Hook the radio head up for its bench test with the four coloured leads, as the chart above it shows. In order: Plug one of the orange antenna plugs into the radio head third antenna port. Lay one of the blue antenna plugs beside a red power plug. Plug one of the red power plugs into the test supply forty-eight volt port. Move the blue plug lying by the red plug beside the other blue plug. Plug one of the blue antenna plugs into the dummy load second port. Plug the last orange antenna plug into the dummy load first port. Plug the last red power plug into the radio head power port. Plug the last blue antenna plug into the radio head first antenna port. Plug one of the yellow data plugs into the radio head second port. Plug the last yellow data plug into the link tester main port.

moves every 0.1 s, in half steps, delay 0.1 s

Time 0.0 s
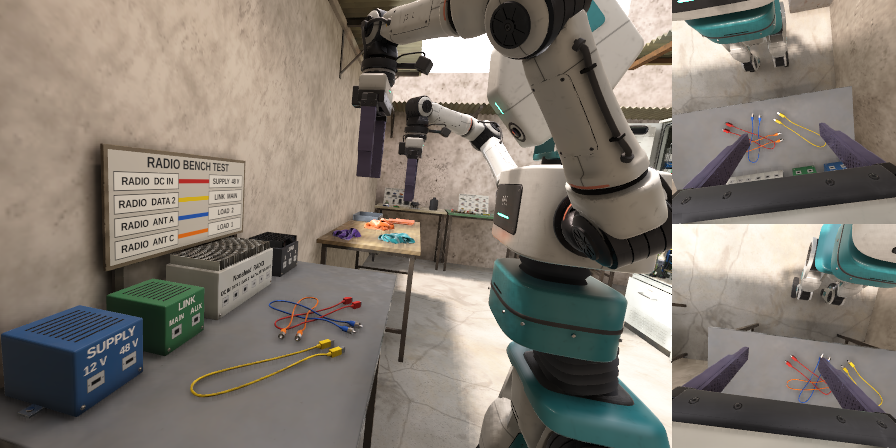C508 R555515504500600500475500403128e621459538 L516501418500600500475500403128e552450354

hold
B505500501
B518500502
B534500503
B545500504
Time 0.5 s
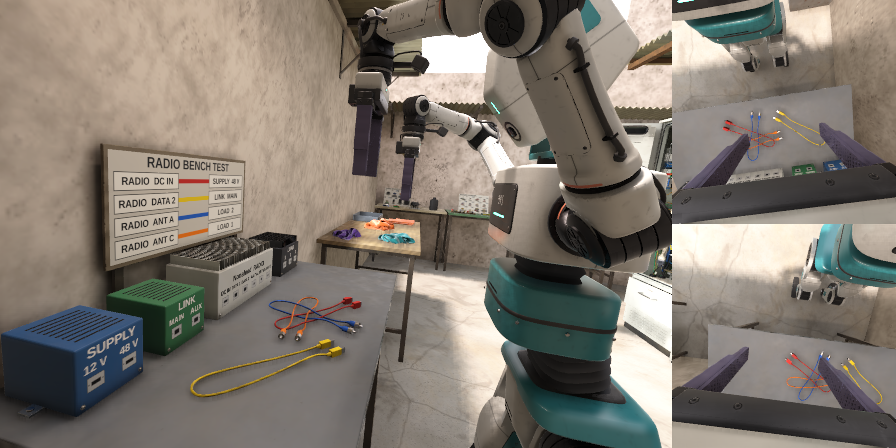C508 R548515505499600501476500403128e613459540 L509500419499600500476500403128e545450355

B548500505
B542500504
B528500503
B511500501
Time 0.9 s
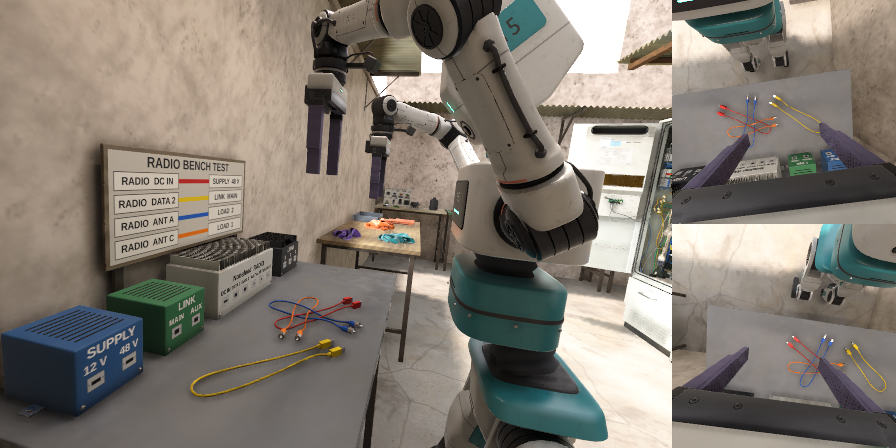C508 R528516509501600500477500403128e594459545 L490501422500600500477500403128e528450359

hold
hold
hold
hold
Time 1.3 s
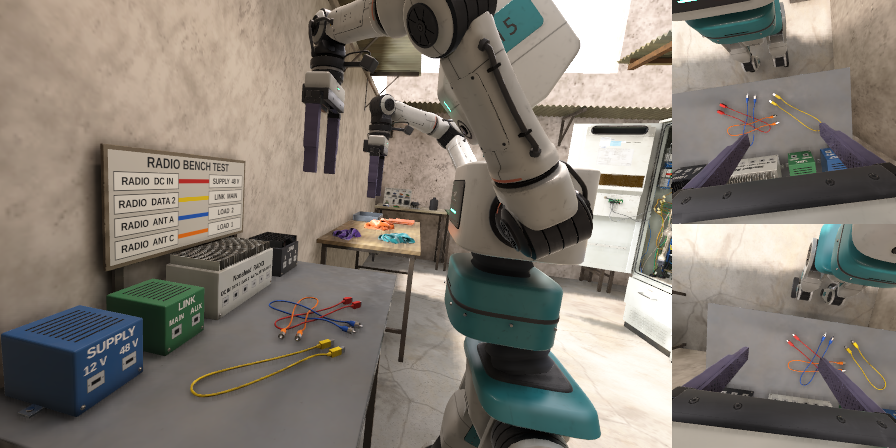C508 R529515509500600500477500403128e594459545 L491501422500600500477500403128e529450359

hold
hold
hold
R500500503
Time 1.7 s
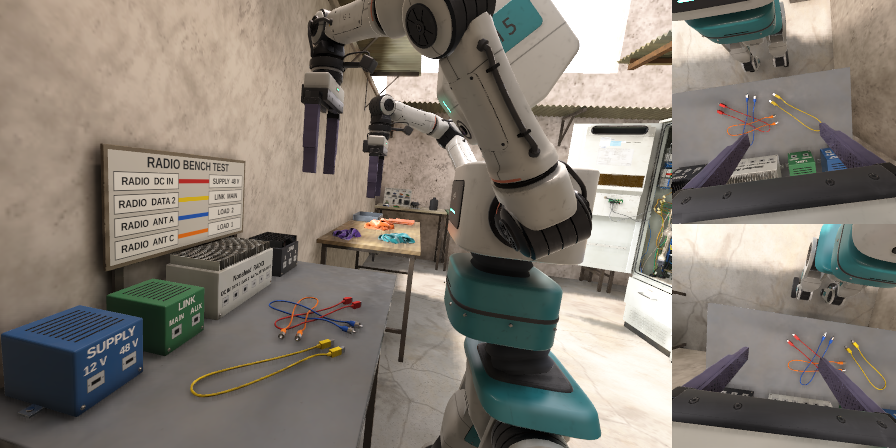C508 R529515509500600500477500403128e594459545 L491501422500600500477500403128e529450359

R501502506499502502500
R503502513496502502500
R505504519493502502500e520510511
R507506526493504502500e530510511
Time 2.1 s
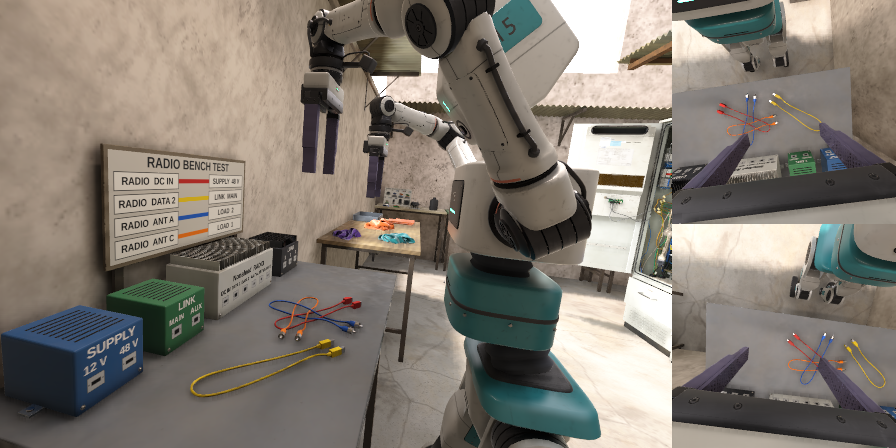C508 R529516512499600497476497403128e597461546 L491501422500600500477500403128e528450359

R510506529492506504500e533518516
R510510532488506506500e536526522
R514516534485504506500e541532523
R514520534482504506500e542538524
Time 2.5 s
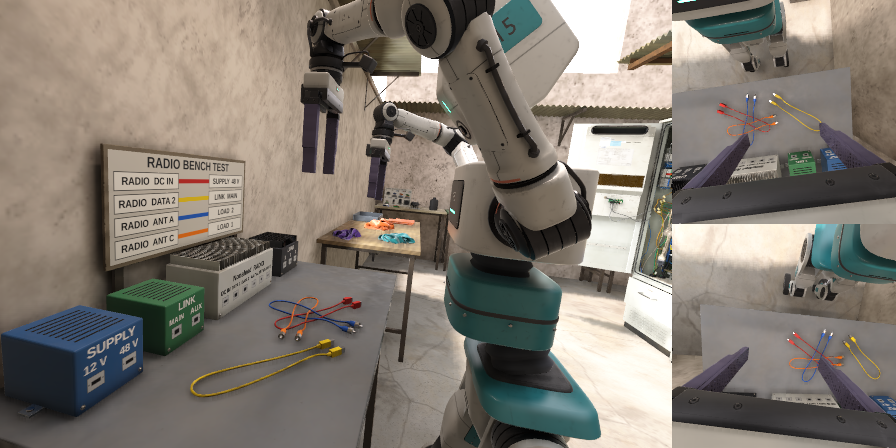C508 R532518519495599488472487405128e605467551 L491501422500600500477500403128e528450359

R513524531479504506500e541544526
R514532527478502508500e543552527
R512538520475500508500e540562527
R510542510474498510500e533572526
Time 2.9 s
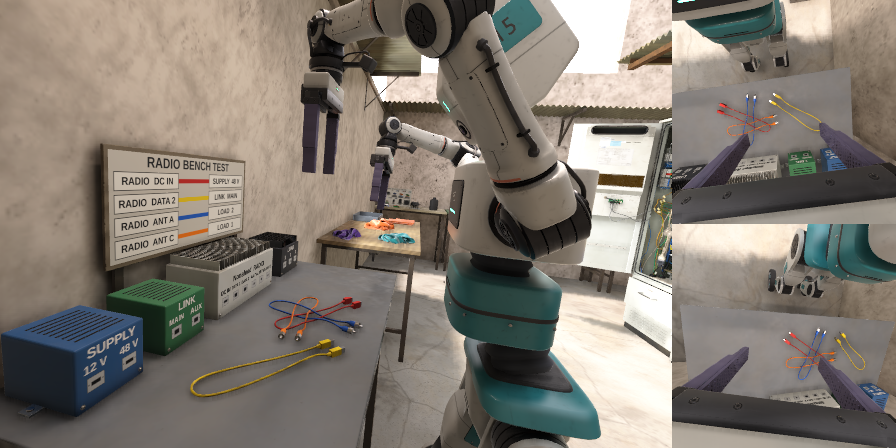C508 R535525525488595470472468409128e614479557 L491501422500600500477500403128e528450359

R506548499471494510500e527578524
R500550484470490512500e516580521
R494552469470486512500e505586519
R489552453469480513500e493594518
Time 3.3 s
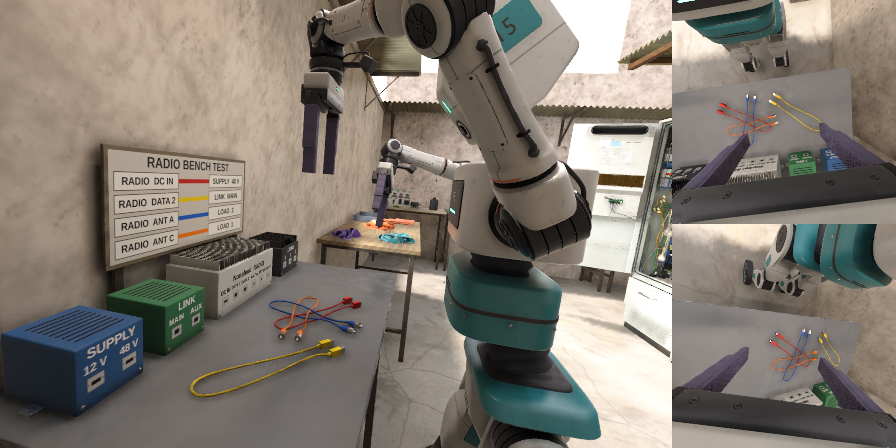C508 R535536522484584448482446418128e618498562 L491501422500600500477500403128e528450359

R484548438467476515500e484594513
R476544424468474518500e467592509
R471542415471470520500e452596502
R461534414475466524500e431592496
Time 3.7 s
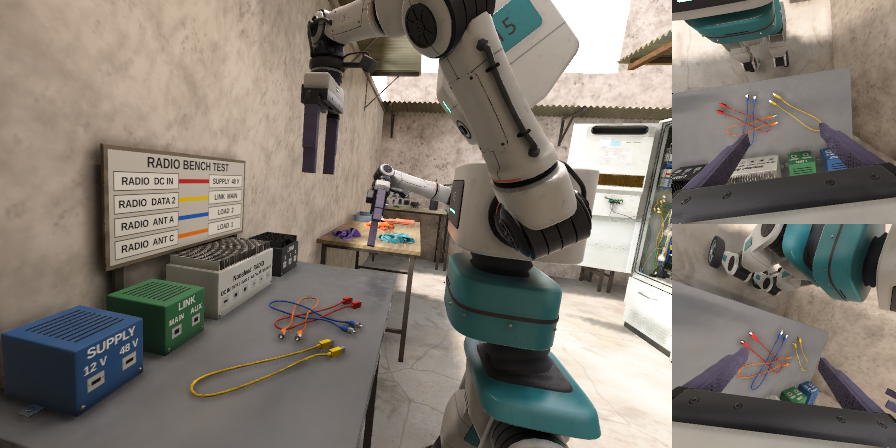C508 R530546505487566426507426433128e611520564 L491501422500600500477500403128e528450359

R452536420483468525500e419580489
R440538428490470528500e414570482
R432540435496470530500e408560474
R425540440502472532500e406548467
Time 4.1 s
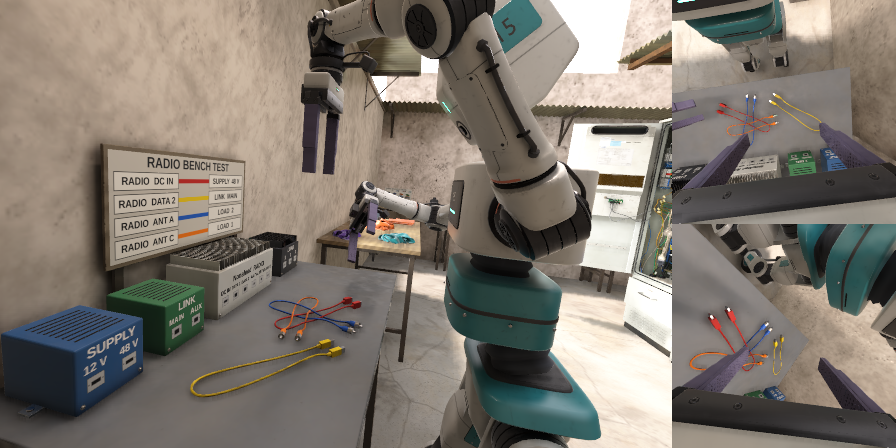C508 R517555489494557418539425446128e591537560 L491501422500600500477500403128e529450359

R421542441508474532500e405536462
R423544440513474531500e404528456
R425542437516472531500e405518452
R432538435517470529500e411506448
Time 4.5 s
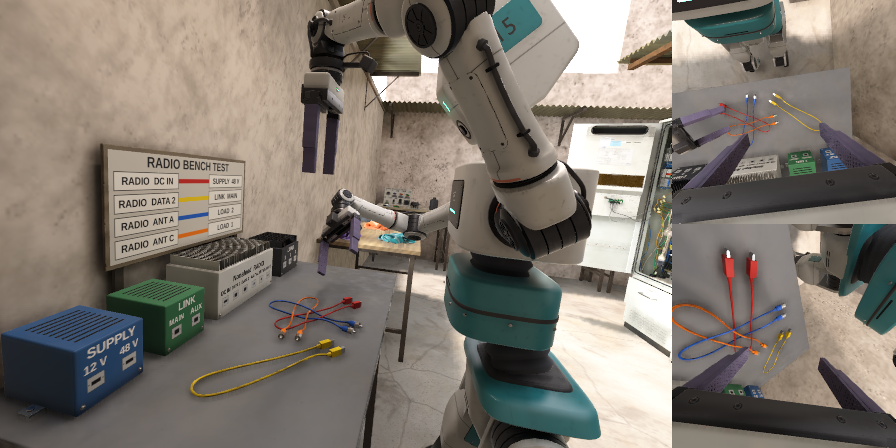C508 R500564474499562422567442453128e569543550 L491501422500600500477500403128e528450359

R438536434520472529500e418498446
R444532436520472529500e423492445
R450526438521472528500
R454522445523472526500
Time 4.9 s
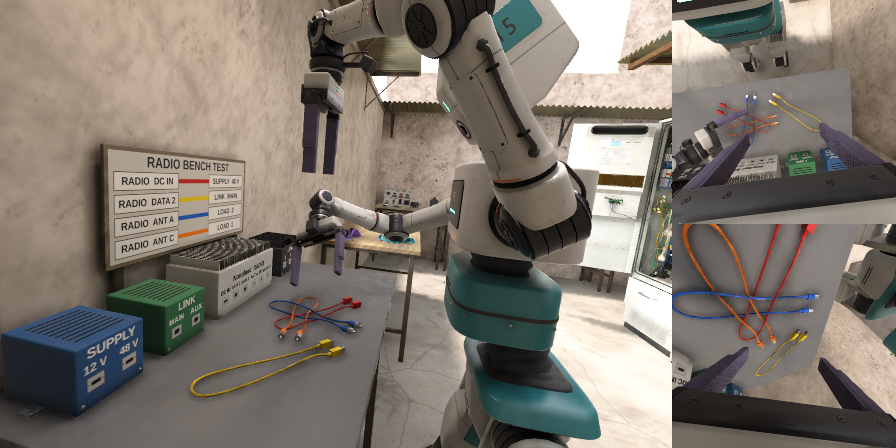C508 R487571459502574432587465465128e551541537 L491501422500600500477500403128e528450359

R461520450522474523500
R465516454521476522500
R470512458519478521500
R475508464519480518500
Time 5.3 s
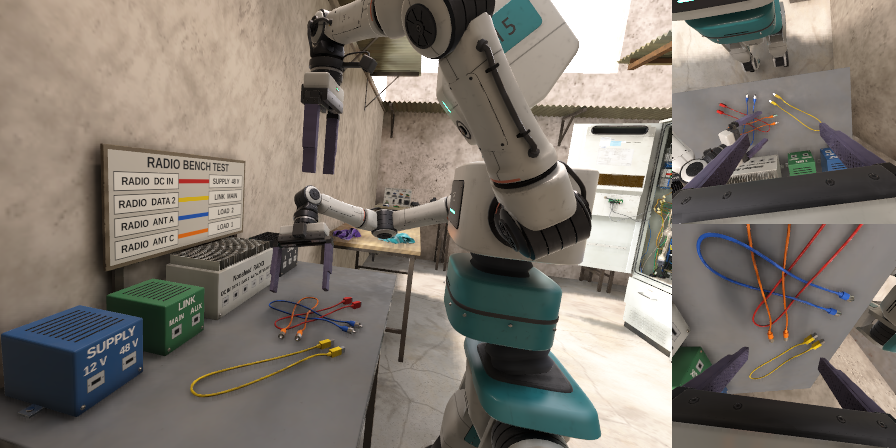C508 R480575449501584446597485480128e540537525 L491501422500600500477500403128e528450359

R477506471517482517500
R480504476514486514500
R485502480511488512500
R490502487509492508500
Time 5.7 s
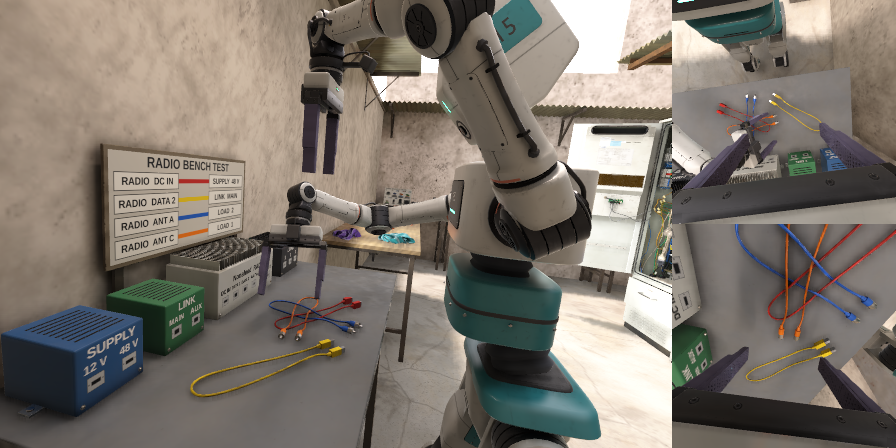C508 R475576443498590456600498491128e534533517 L491501422500600500477500403128e528450359

R493502492506496505500
hold
hold
hold
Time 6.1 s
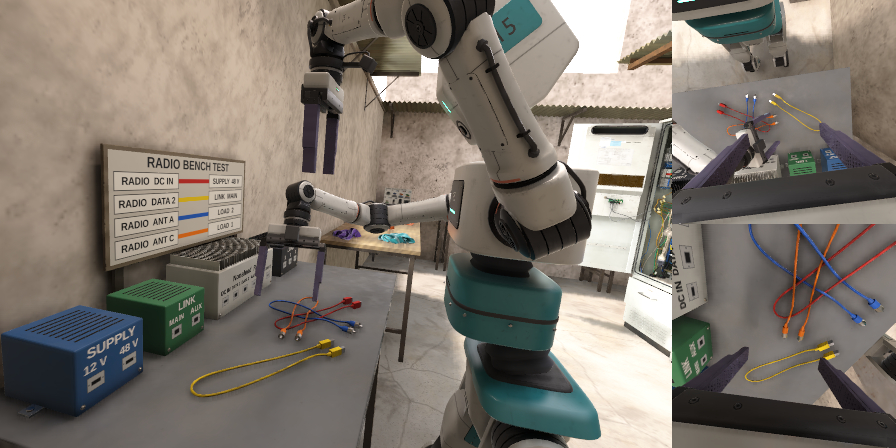C508 R474576442497591458600500493128e533532516 L491501422500600500477500403128e528450359

R497526500500498500460
R494552501500498500460
R496562499500498500460
R497556500
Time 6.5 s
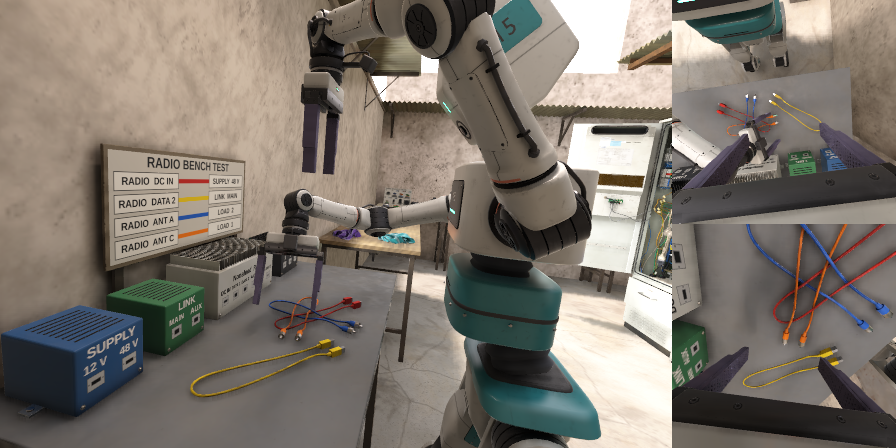C508 R474585442498591458600500494114e534537515 L491501422500600500477500403128e528450359

R497534500500500500460
R498512499500500500460
R500500500500500500460
R500498500500500500475
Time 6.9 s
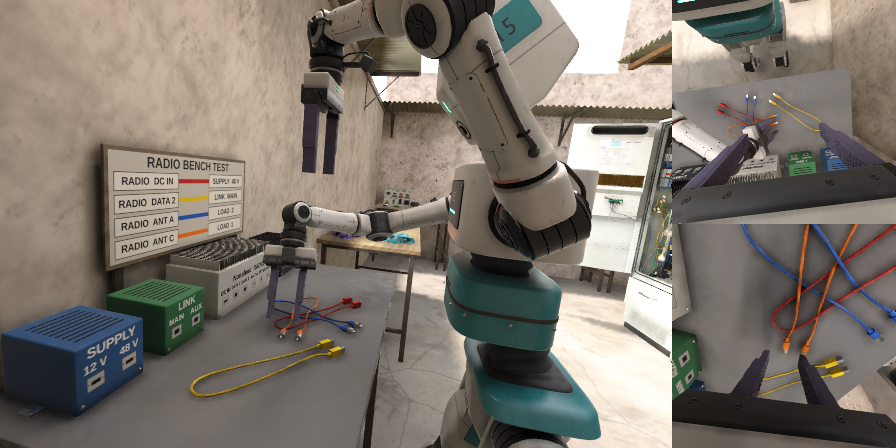C508 R473590442498591458600500494033e535539514 L491501422500600500477500403128e528450359

hold
R500500500
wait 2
R502522501e505502507
R503544503500502500500e509514505
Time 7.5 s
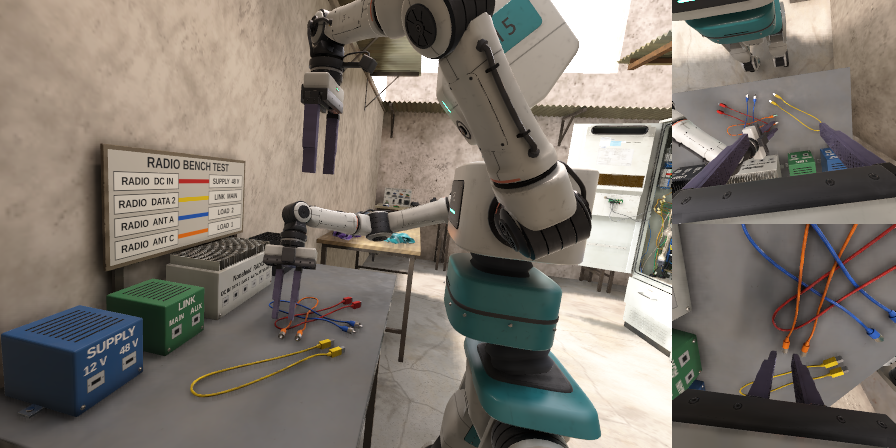C508 R473590442498591458600500494028e535539514 L491501422500600500477500403128e528450359

R502542501
R502528501
R500514500
R500506500
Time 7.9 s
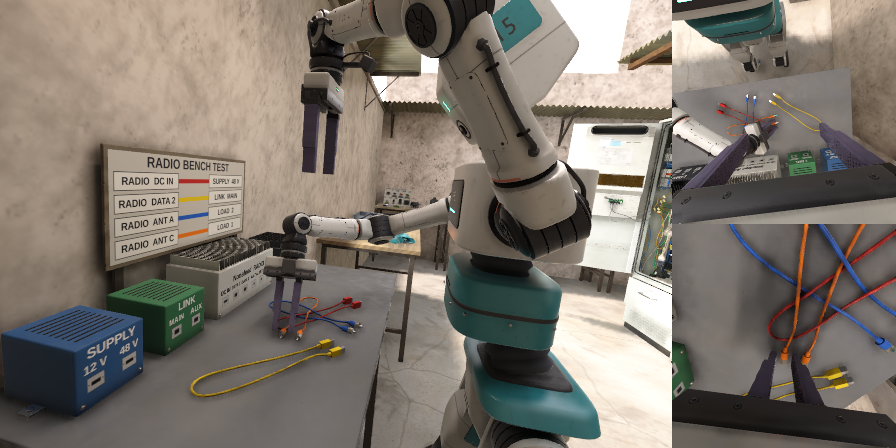C508 R474598442498591458600500494028e536542514 L491501422500600500477500403128e528450359

hold
hold
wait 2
R500502500
R500504500
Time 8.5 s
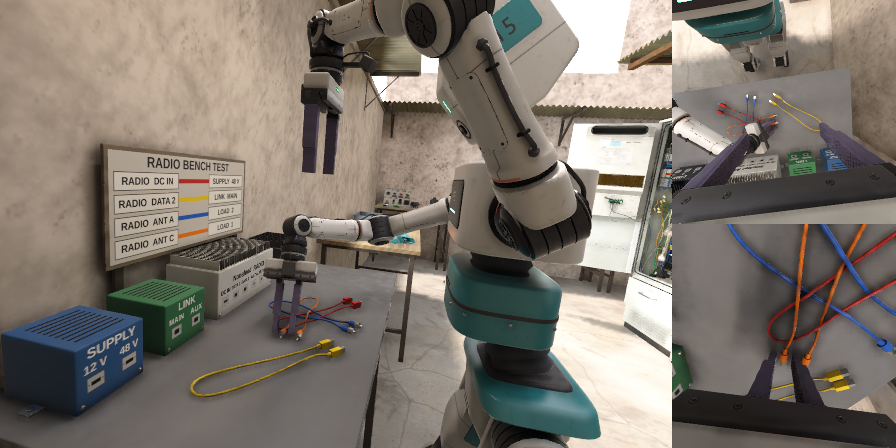C508 R474598442497591458600500494028e536542514 L491501422500600500477500403128e528450359

R500506500
R500506500
R500506500
R500508500
R500500500
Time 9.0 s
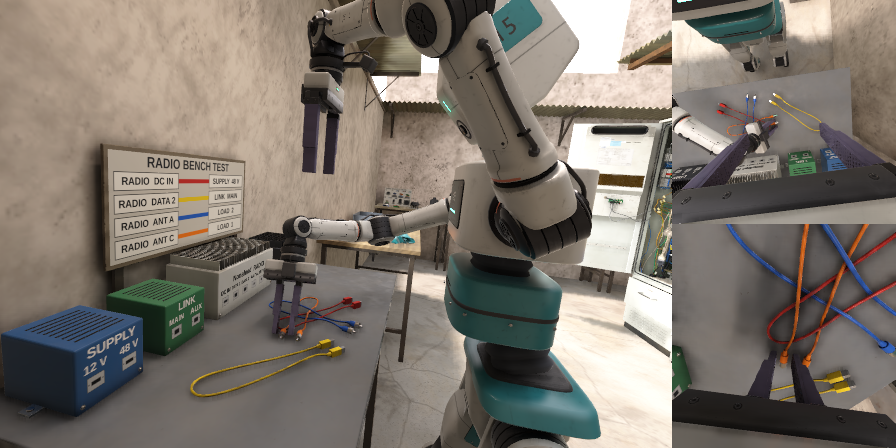C508 R474599442497591458600500494027e537542514 L491501422500600500477500403128e528450359

hold
hold
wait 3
R502498501
R500498503499498502472
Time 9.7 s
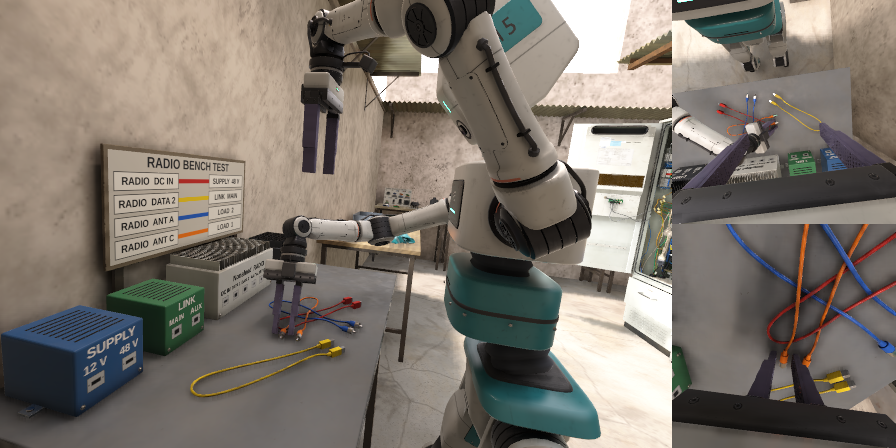C508 R474599442497591458600500494028e537542514 L491501422500600500477500403128e528450359

R500498503
hold
hold
hold
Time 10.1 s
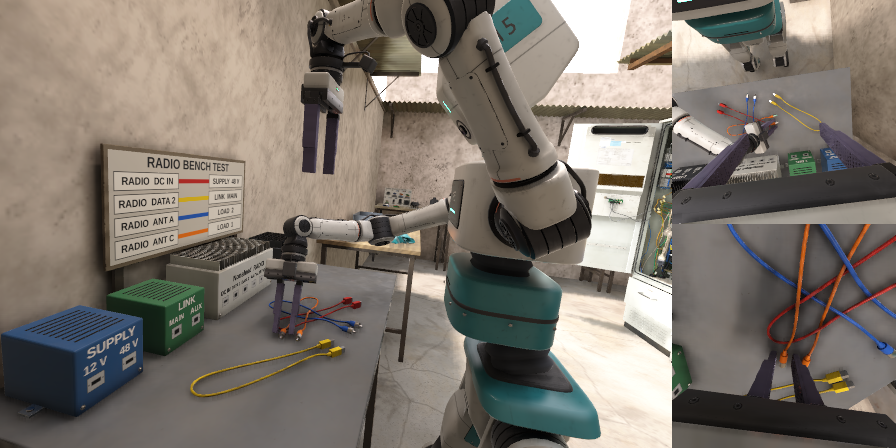C508 R474599443497590457600501494014e537542515 L491501422500600500477500403128e528450359

hold
hold
hold
R502470501501506498500
R501442508504516495500
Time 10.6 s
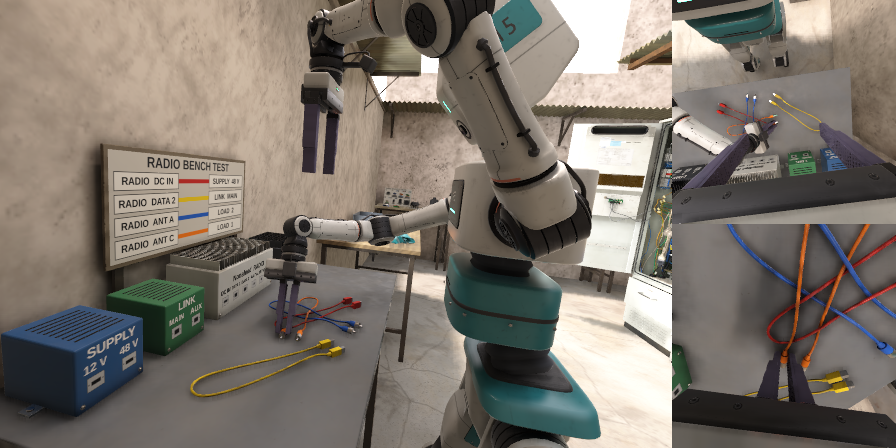C508 R474596443497591458600500492013e537541515 L491501422500600500477500403128e528450359

R498436537508530493500
R496446569511544493500
R494466590512552492500
R493486600511554493500
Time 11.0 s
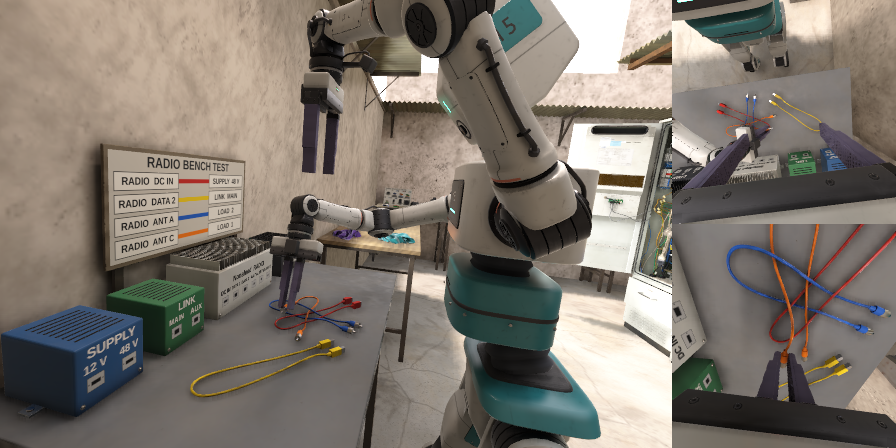C508 R473585456489594467592497462013e539536524 L491501422500600500477500403128e528450359

R491494603509556495500
R491498603508556496500
R491500603507556498500e532490546
R490500605506558499500e533488545
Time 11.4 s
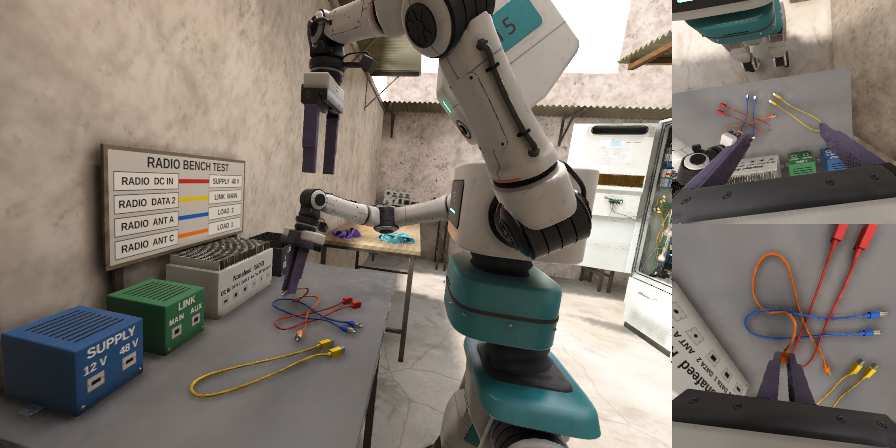C508 R471584479480596479568498426013e546534535 L491501422500600500477500403128e528450359

R488500606506558502500
R488500604505558504500
R488500604502558507500
R486502602501558508500
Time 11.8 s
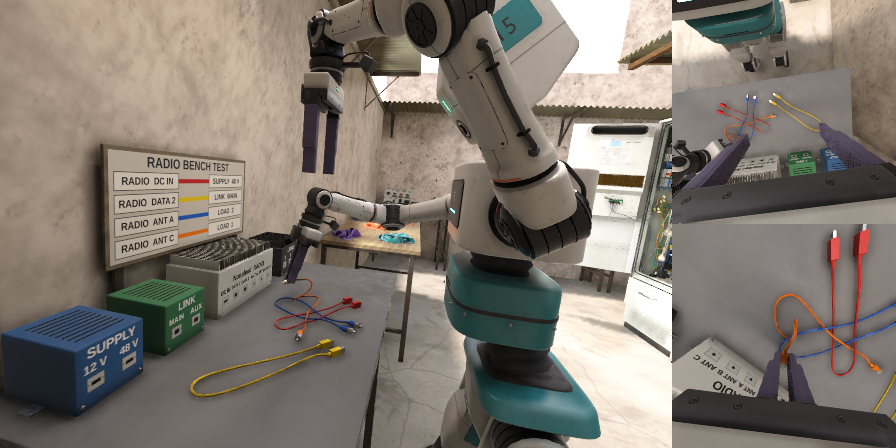C508 R469584503471595493528502404013e553533543 L491501422500600500477500403128e528450359

R482506601500556510500
R473512597497554513500
R459528570497550513500
R447538540498540512500
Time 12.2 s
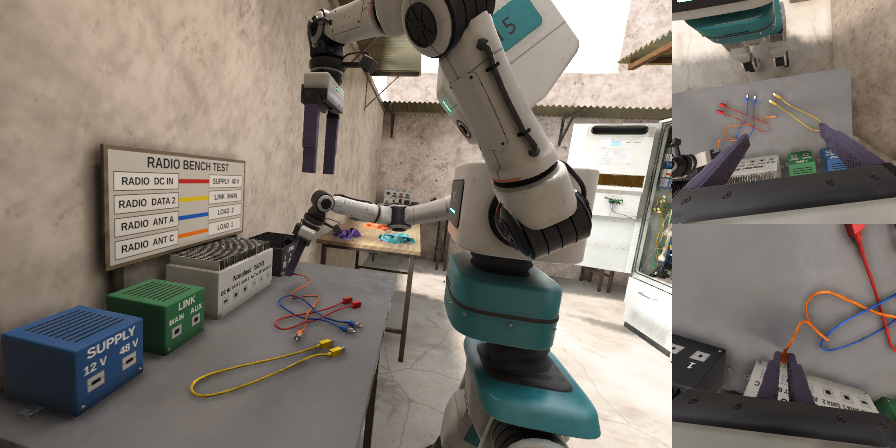C508 R463587523462593505487500401013e557535546 L491501422500600500477500403128e528450359

R455526517501522508500
R471508507
R486500501500500500500
hold
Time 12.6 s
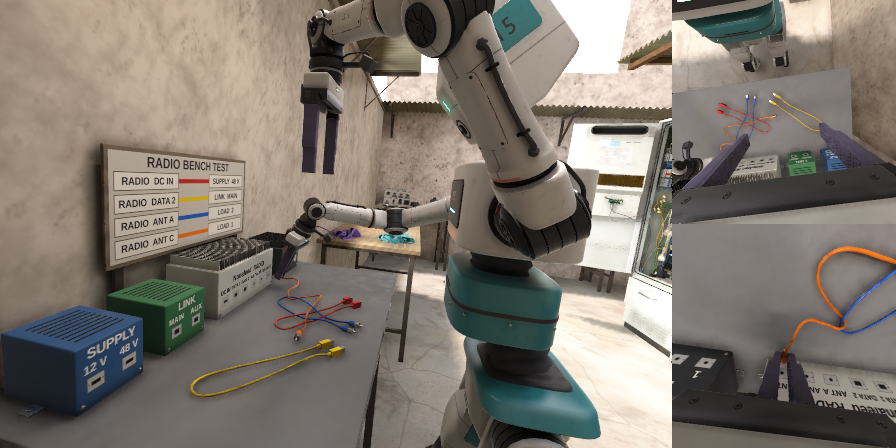C508 R456590526460591509477500403013e554537542 L491501422500600500477500403128e528450359

hold
hold
hold
R496500499
R492498501
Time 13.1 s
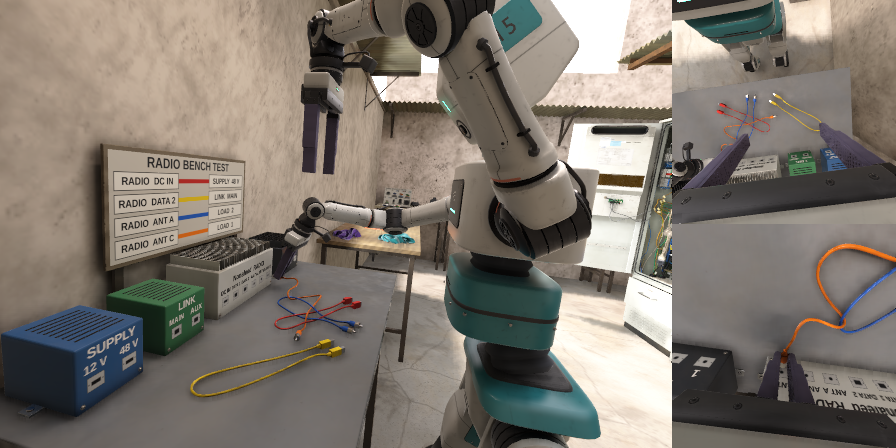C508 R455590526460591509477500403013e553537542 L491501422500600500477500403128e528450359

R489498501
R487498503
R487498503502502501500
R489500501
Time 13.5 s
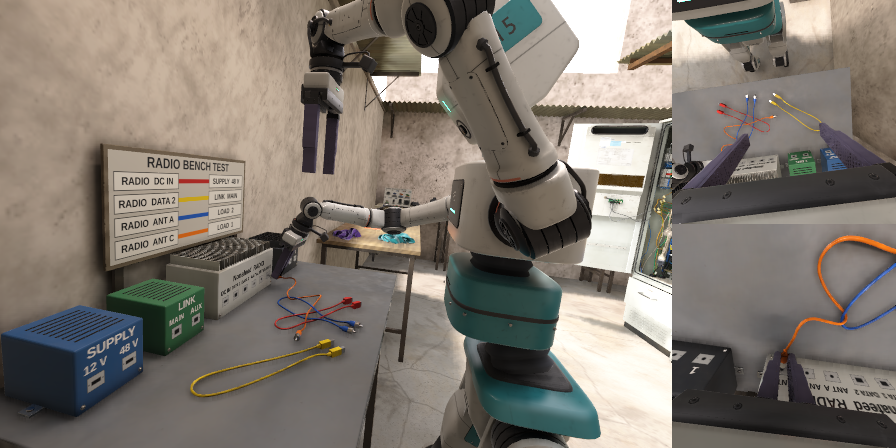C508 R453590526460591509477500403013e551536540 L491501422500600500477500403128e528450359

R487500503
R485500503
R481502505
R478502505
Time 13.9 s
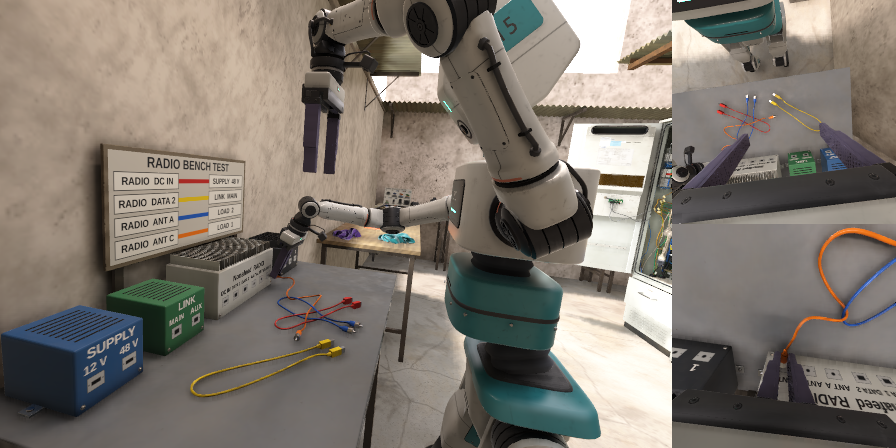C508 R452590526462592510476500403013e550536538 L491501422500600500477500403128e528450359

R475502505
R472502506
hold
hold
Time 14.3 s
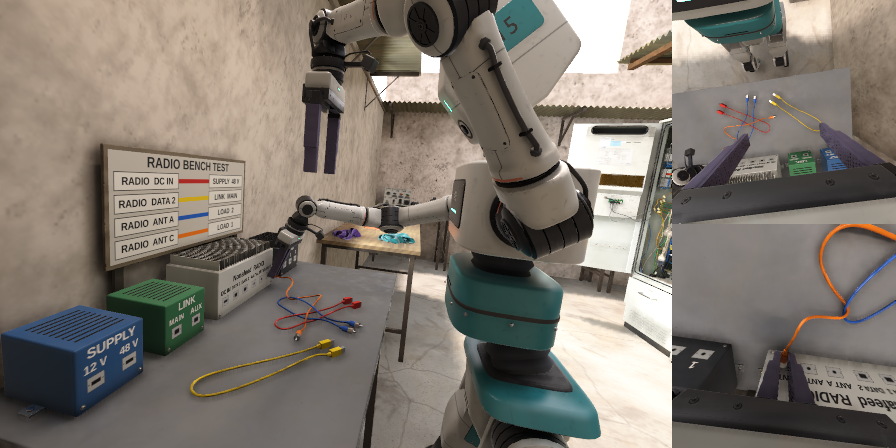C508 R451590527462592510476500403013e548535537 L491500422500600500477500403128e528450359

hold
hold
R485502503e503496505
R492502501
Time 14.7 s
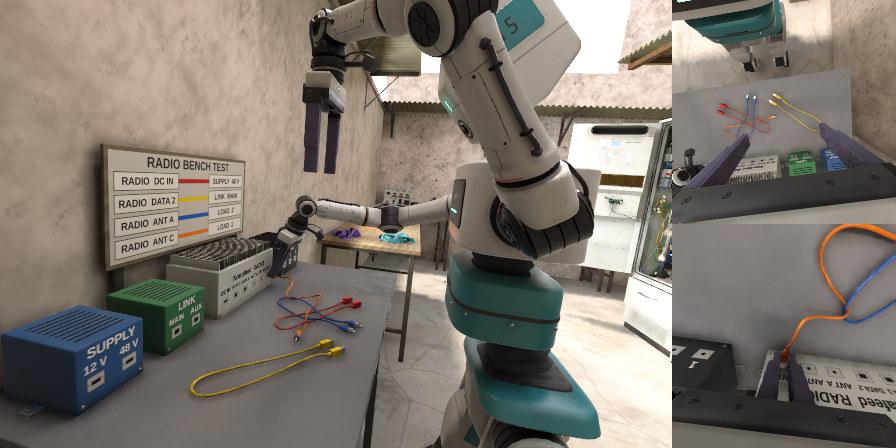C508 R451590527462592510476501403013e548535538 L491501422500600500477500403128e528450359

R497502500
R501502498
R503502497
hold
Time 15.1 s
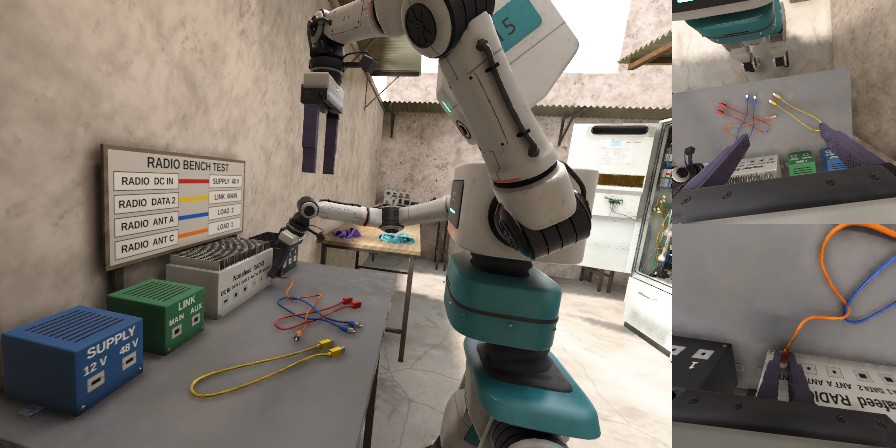C508 R451590527460591510476500403013e550535539 L490501422500600500477500403128e528450359

hold
hold
R504502498498498499514
hold
hold
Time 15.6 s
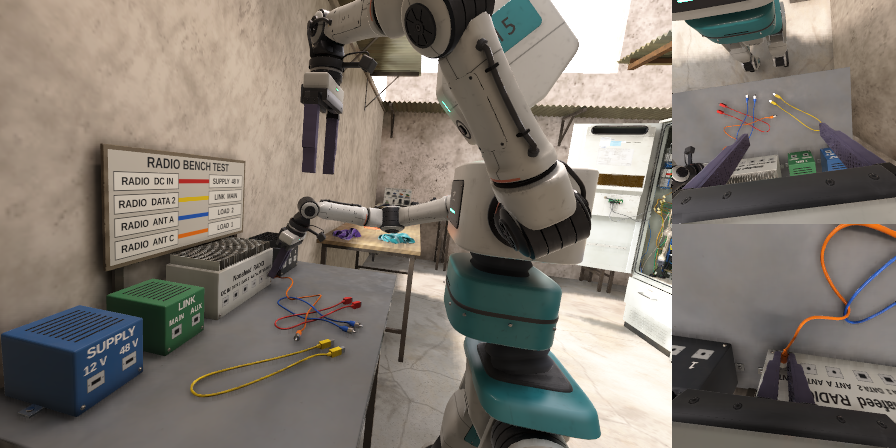C508 R451590526460591510477500403021e550535539 L491501422500600500477500403128e528450359

R501500498500500500500
R507484498
R521456494
R540446476
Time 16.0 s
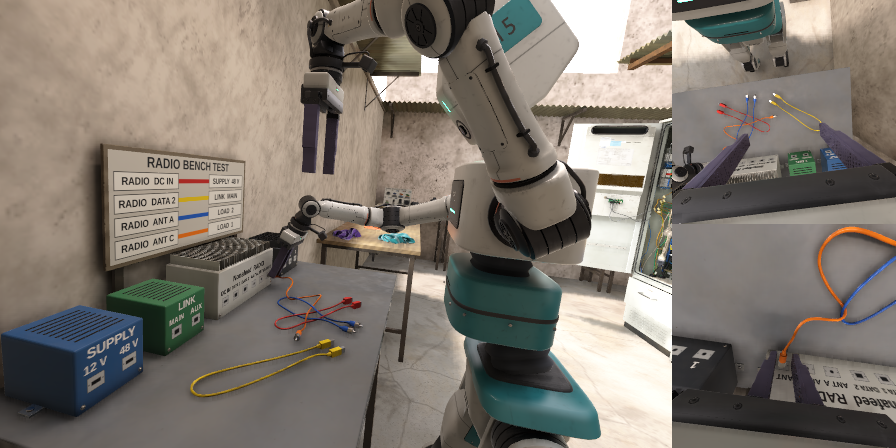C508 R453586526460591510477500403027e552534541 L490501422500600500477500403128e528450359

R559456450
R568478432
R569500422
R569512415e509512502
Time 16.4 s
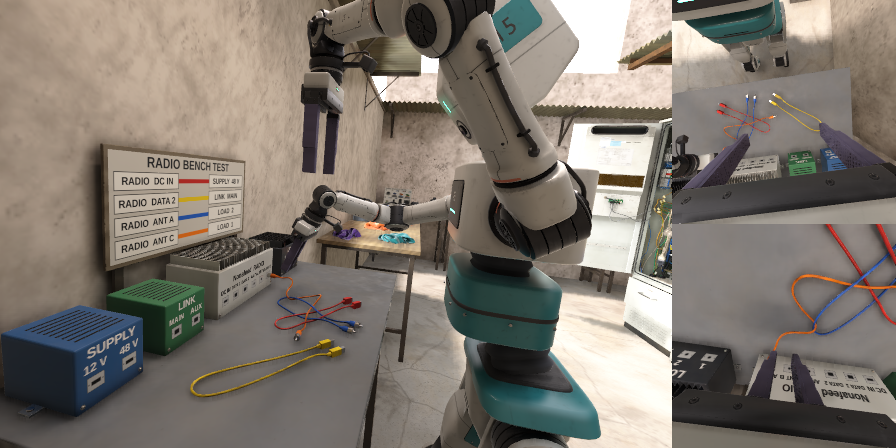C508 R467580512459591510477500403027e556535545 L491501422500600500477500403128e528450359

R569516415
R568518416
R569518415
R568516413496502492500
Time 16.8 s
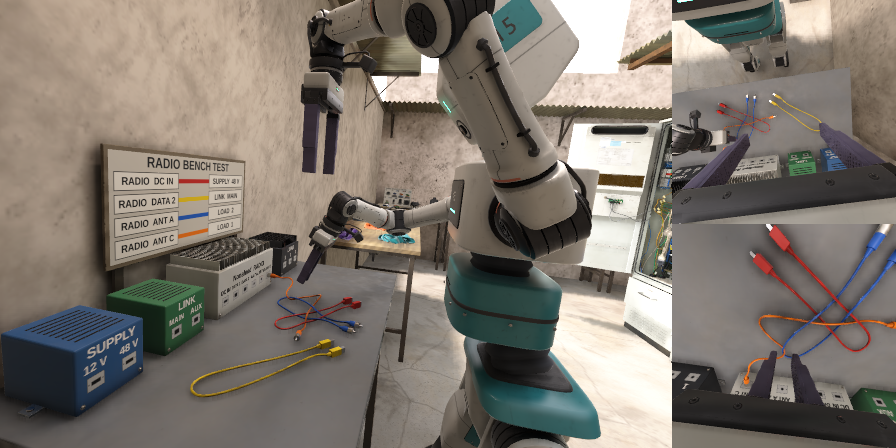C508 R483583493459591510476500403027e556539543 L491501422500600500477500403128e528450359

R569516412491508482500
R570518410489512473500e458506456
R572518409488514467500e452482458
R573516410488516464500e450468460
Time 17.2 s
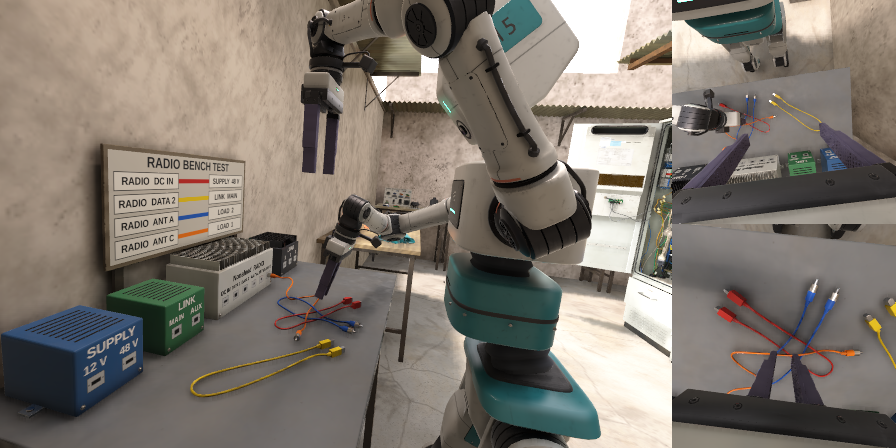C508 R498587473477597506468498405027e547540534 L491501422500600500477500403128e528450359

R573516410486518463500e453464459
R564514421488516467500e462476459
R549510439492512475500e475490467
R529506461496508486500e485494480
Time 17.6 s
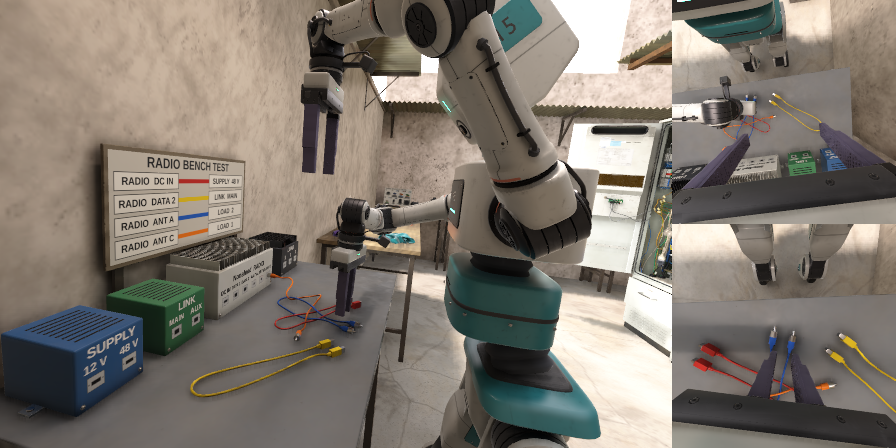C508 R512590456501600500457500410027e539535525 L491501422500600500477500403128e528450359

R513502484
R503500497498500499500
hold
hold
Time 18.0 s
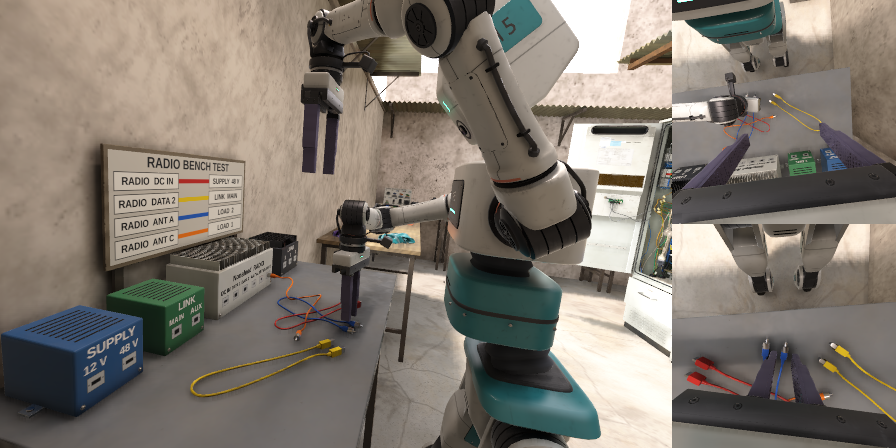C508 R514590454503600499456500410027e538535524 L491501422500600500477500403128e528450359

hold
R498524499500502500500
R497548500500506500500
R498546499
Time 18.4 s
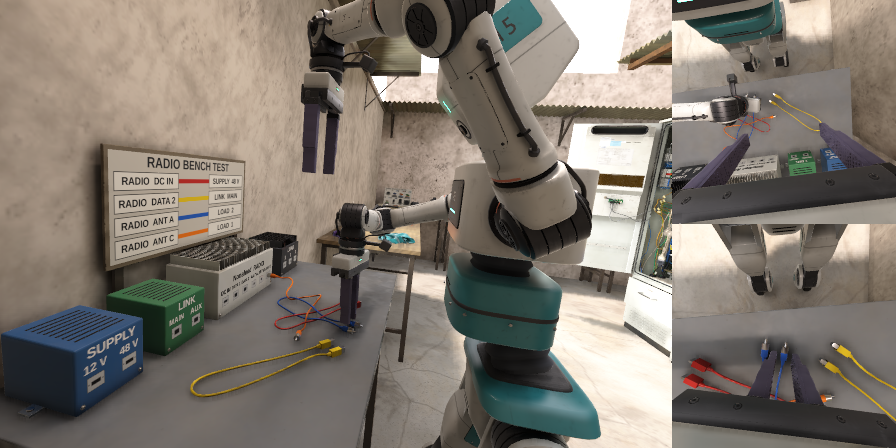C508 R514596454503600499454500411027e539537524 L491501422500600500477500403128e528450359

R499532502
R500516500
hold
hold
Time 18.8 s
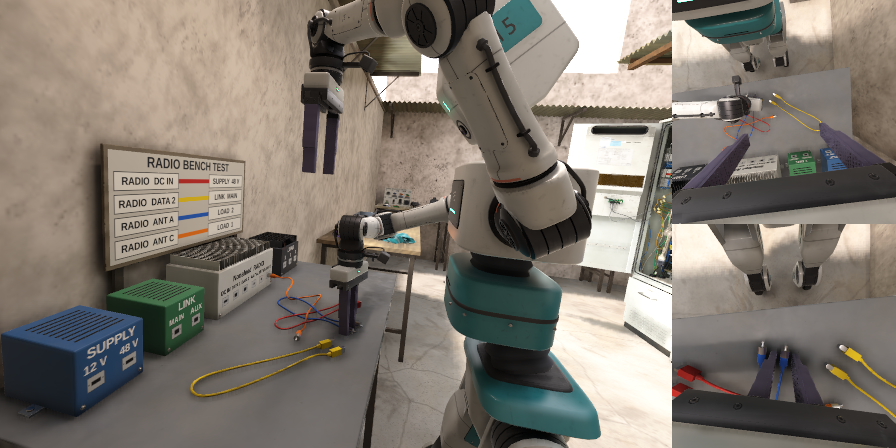C508 R513600454503600499453500412027e540539524 L491501422500600500477500403128e528450359

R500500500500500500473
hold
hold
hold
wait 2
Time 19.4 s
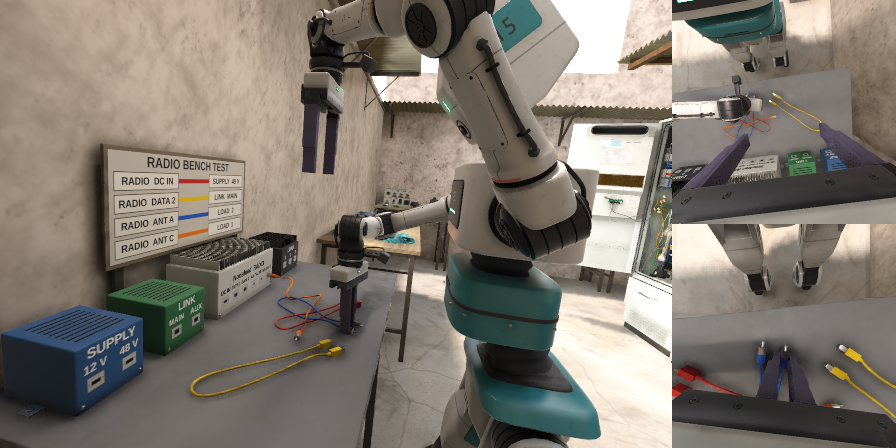C508 R513600454503600498453500412014e540539524 L491501422500600500477500403128e528450359

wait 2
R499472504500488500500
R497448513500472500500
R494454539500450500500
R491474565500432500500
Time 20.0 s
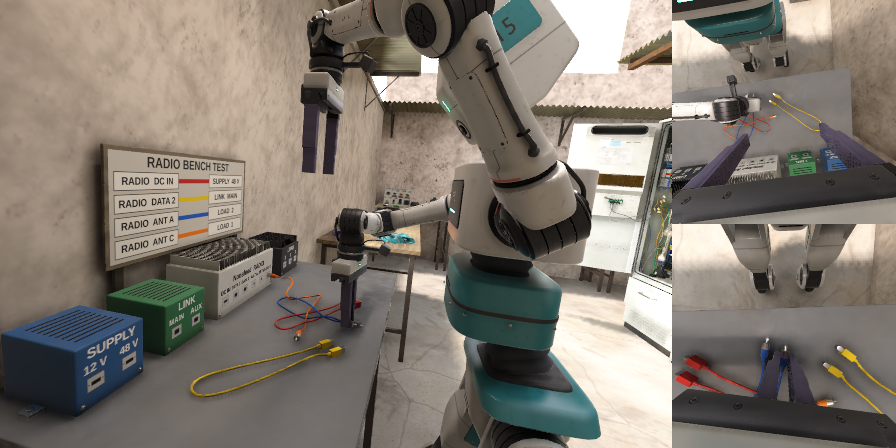C508 R513593456503600499467500405015e540535527 L491501422500600500477500403128e528450359

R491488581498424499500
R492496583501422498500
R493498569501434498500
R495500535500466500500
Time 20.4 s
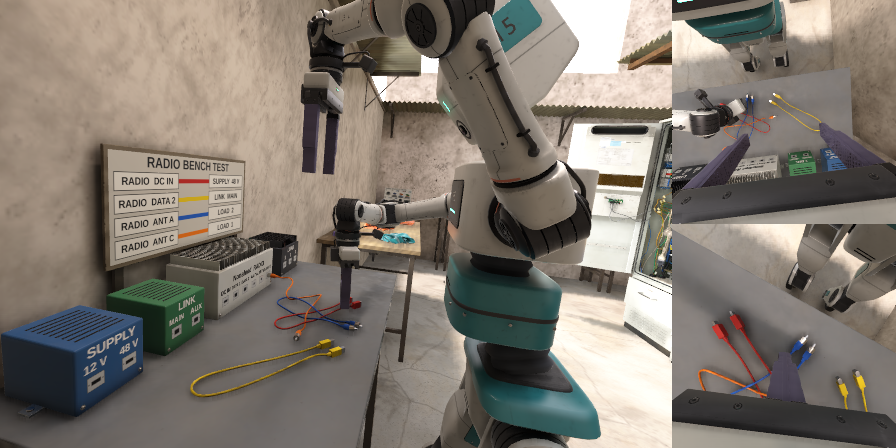C508 R511590473504600500523500403000e547530538 L491501422500600500477500403128e528450359

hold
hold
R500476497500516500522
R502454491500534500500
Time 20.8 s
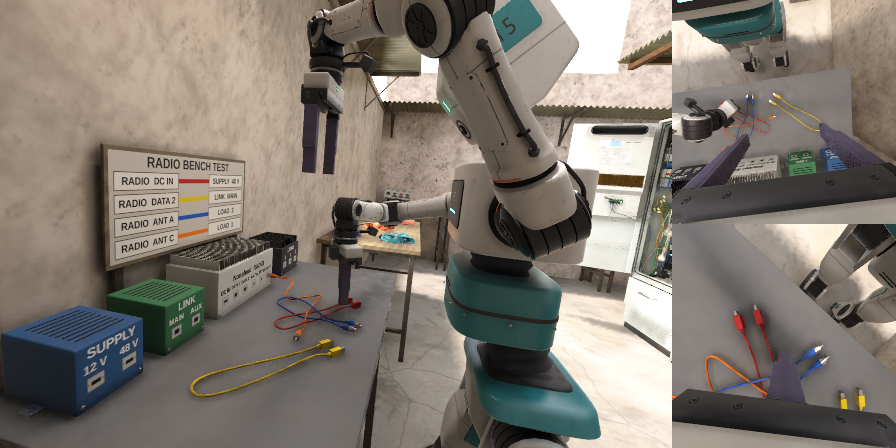C508 R511590476504600500530499405000e548529539 L491501422500600500477500403128e528450359

R508462465500546500500
R512484438501552498500
R512510428501554498500
R511528432500552500500
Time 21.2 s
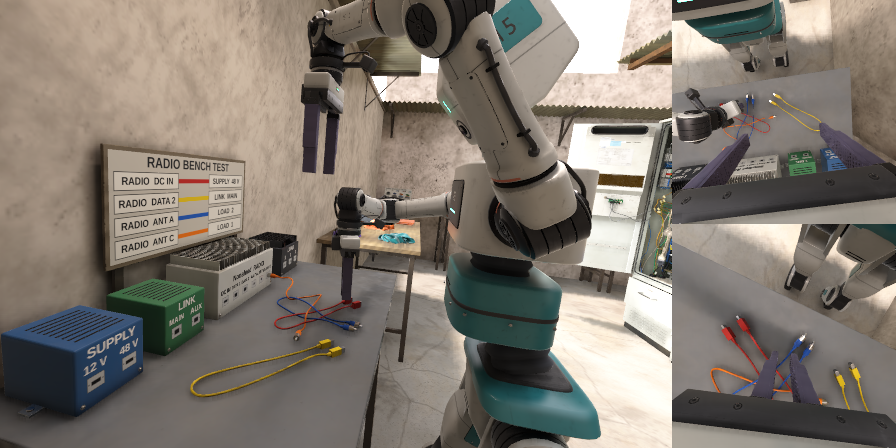C508 R512583466503600499495500400022e542530532 L491501422500600500477500403128e528450359

R510534449500540500500
R505530468500524500500
R503518484500512500500
hold
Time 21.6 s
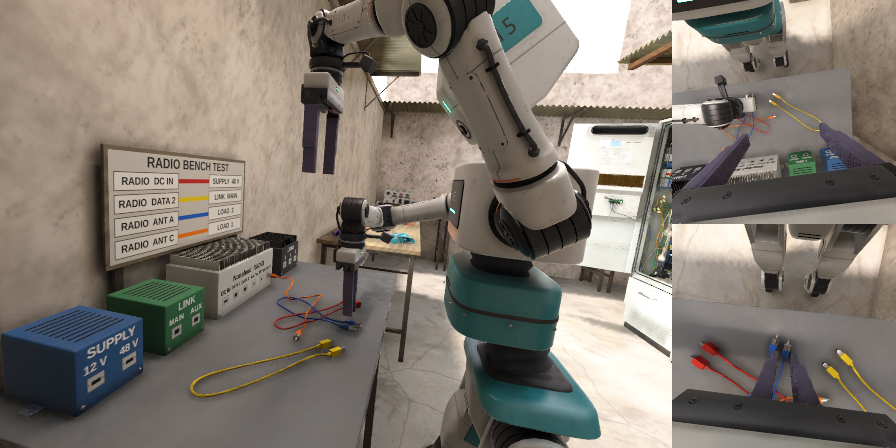C508 R514590456504600499469500405022e539534526 L491501422500600500477500403128e528450359

hold
hold
hold
R500524500500506500500
